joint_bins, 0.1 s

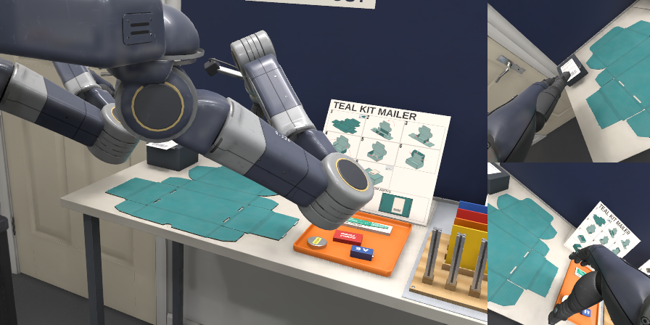R joints 50 64 -63 115 44 -98 42, 484 -200 1014, 0 0 -100, 100 0 0, 96, tips 16 -12 123, 21 106 124, 4 106 125, -13 107 122, -28 104 102. L joints -39 64 68 113 -39 -99 -53, 488 253 995, 0 0 -100, -100 0 0, 29, tips 57 -103 76, 26 -141 101, 5 -153 103, -17 -143 100, -39 -122 87. Torso joints 572. Base. Camera -469 -616 1344, 85 41 -33, 45 -89 5

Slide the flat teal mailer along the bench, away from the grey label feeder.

128 128 128 128 128 128 128 211 148 152 119 130 141 119 128 137 126 127 136 126 126 131 126 128 128 128 128 128 128 128 76 128 128 128 128 128 128 128 128 128 128 130 130 128 128 128 128 128 128 128
